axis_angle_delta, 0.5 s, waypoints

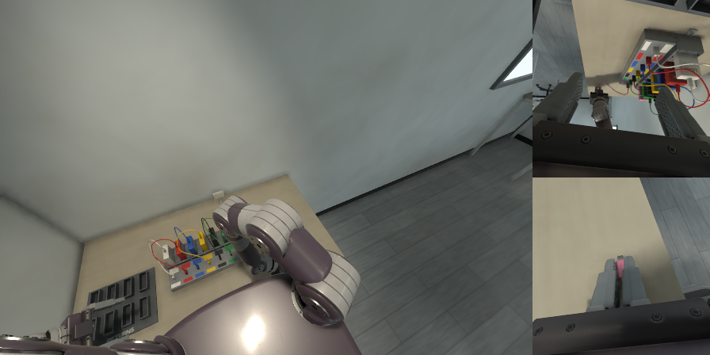R 234 -240 18, -6 -70 -71, -100 10 -1, 11. L 246 343 191, 15 -67 -73, 99 8 13, 94. Base. Camera 13 -28 911, 61 -26 -75, -39 -92 0

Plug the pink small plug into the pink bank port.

right position: 4.3 5.3 11.5; rotation: 0.90 -0.44 0.06 30.2; gripper: 0.0
left position: 0.0 0.0 0.0
base: 0.0 0.0 0.0
